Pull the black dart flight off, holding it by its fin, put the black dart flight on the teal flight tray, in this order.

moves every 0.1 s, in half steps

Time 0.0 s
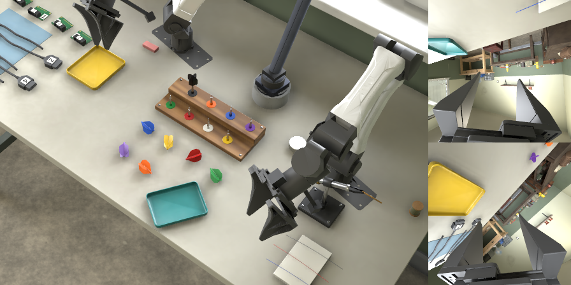C553 R431817549468565431544446428075 L528816423424551460534479408075

L500500500500500500488
L492500506500502500500
L480498516503506500488
L460492537506514498500
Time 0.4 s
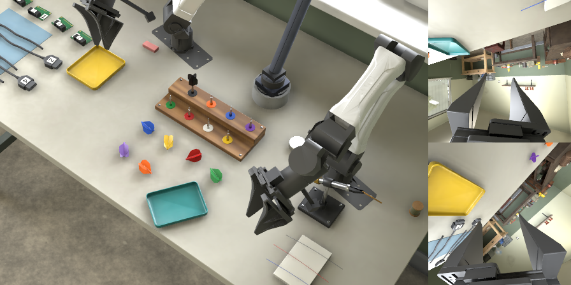C553 R431817549468565431544446428075 L525816425423552463532481407051

L437486559508522497487
L422480579509530495500
L421480590511532494488
L426484597511532491500
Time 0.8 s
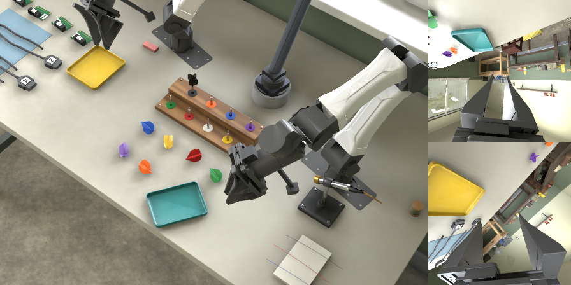C553 R431817549468565431544446428075 L510812441419556483511486402026

L430490606509532493500
L437492611508530491500
L443494611508530491500
L449496614507530489500
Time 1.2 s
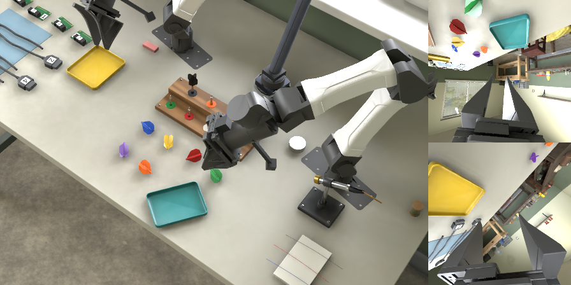C553 R431817549468565431544446428075 L498810463420560504489492401026

L462502619505530491500
L474506622503528490500
L483508628503528490500
L492506629503528490500
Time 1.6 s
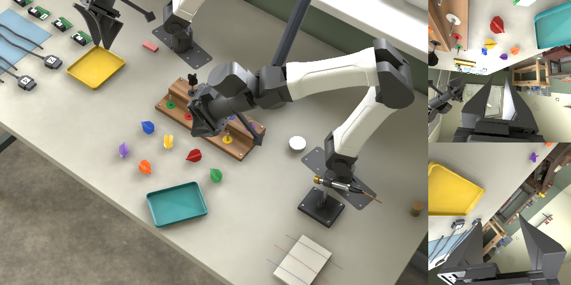C553 R431817549468565431544446428075 L493811488427565521469496405026

L502506628503528490500
L511506627500528490500
L519508628500526490500
L524508618501524492500
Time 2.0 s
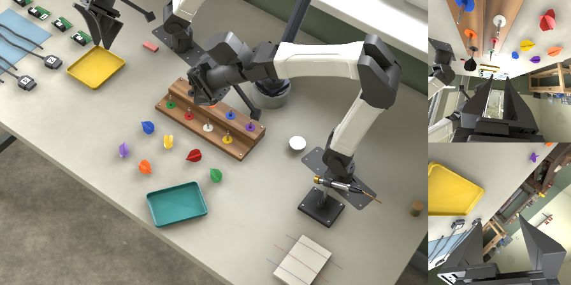C553 R431817549468565431544446428075 L496812513436568534452499412026

L526510604499522493500
L523508578498518494500
L518506552499512496500
L512502531
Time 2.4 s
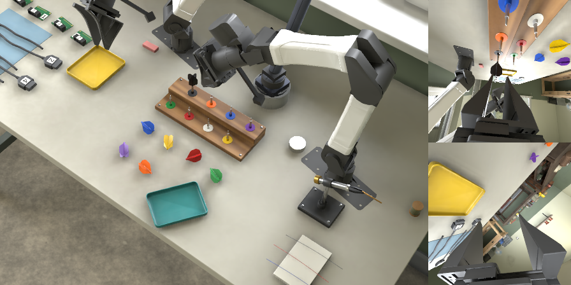C553 R431817549468565431544446428075 L500814527442570541442500418026

hold
hold
hold
L495506504
L487512510499498498500
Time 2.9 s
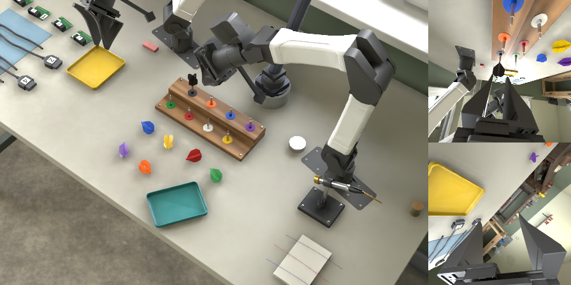C553 R431817549468565431544446428075 L500814528442570541442500419026

L477520516502496499500
L468526520503494500500
L469528522503494500500
L472524519503496500500
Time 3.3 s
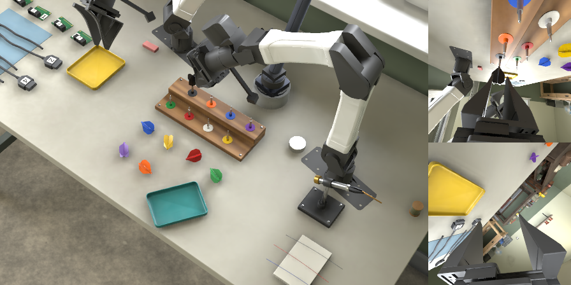C553 R431817549468565431544446428075 L496819531442571540445502417026

L481516515503498500500
L487510510503498500500
hold
L494500505
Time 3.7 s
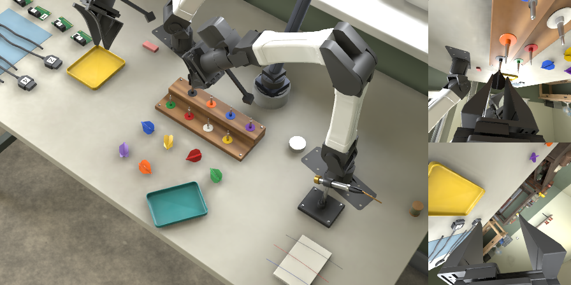C553 R431817549468565431544446428075 L493822533442571540446503416026

hold
hold
L495494507
L495492507501500502474
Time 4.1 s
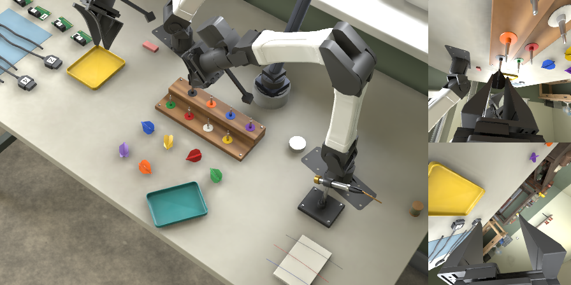C553 R431817549468565431544446428075 L493821533442570541446503416026

L497492505
hold
hold
hold
L497492502
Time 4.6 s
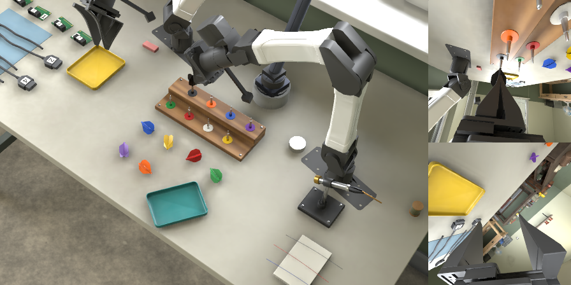C553 R431817549468565431544446428075 L493821534442570541445503416000

L498486501
L500476503
L501466504
L498456504
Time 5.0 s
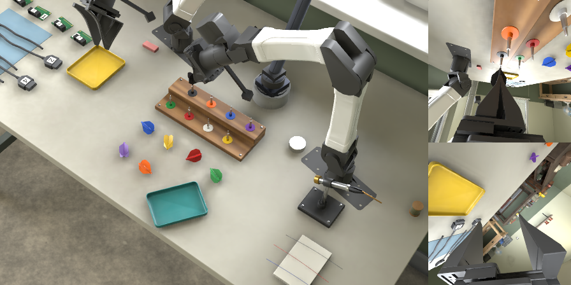C553 R431817549468565431544446428075 L493819534442571540446503416000

L498448504
L500454503
L501464502
L504480502500498500500
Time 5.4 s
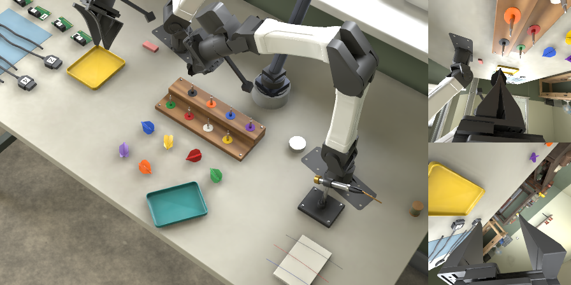C553 R431817549468565431544446428075 L492811534442570541445503416000

L502488503
hold
hold
L499492486495500504500
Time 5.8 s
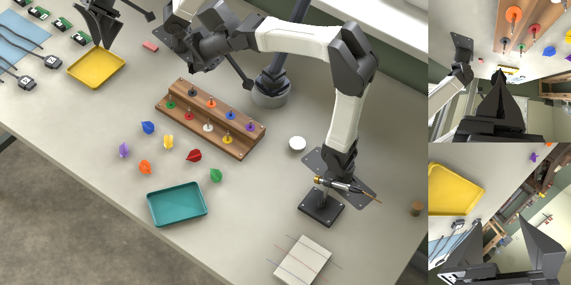C553 R431817549468565431544446428075 L493811534442571540446503416000

L497490467491502507500
L495488435481504512500
L492490402473504514500
L493496381466502514500
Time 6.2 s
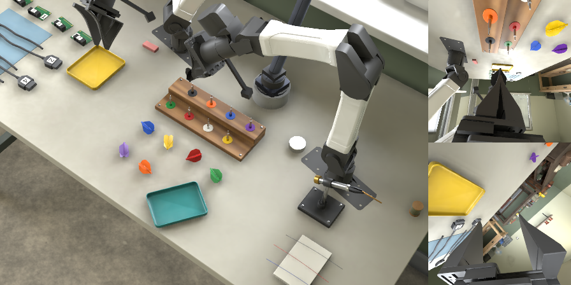C553 R431817549468565431544446428075 L491809523437570534444490418000

L495500374464504513500
L498508372463506511500
L496512368462506510500
L493518371462504507500
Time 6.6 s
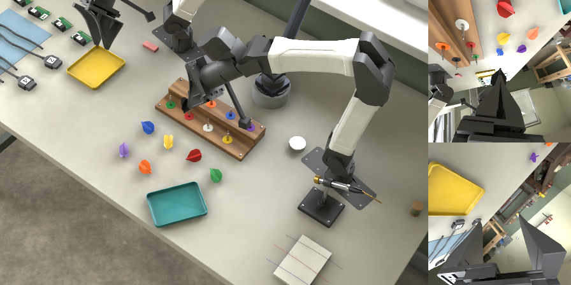C553 R431817549468565431544446428075 L489810498432571518443465425000

L487520370462504507500
L487524370461506505500
L491526375458506502500
L494536383454506500500
